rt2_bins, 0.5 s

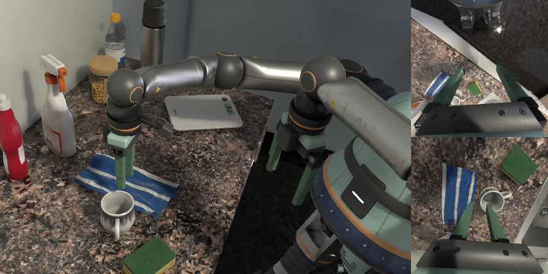R 590 -236 1032, 0 2 -100, 65 76 1, 31. L 346 -27 1148, 0 0 -100, 0 100 0, 80. Camera 777 367 1684, -40 -66 -64, -90 42 13

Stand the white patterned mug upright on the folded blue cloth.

0 129 129 107 128 128 128 165 128 128 128 128 128 128 0
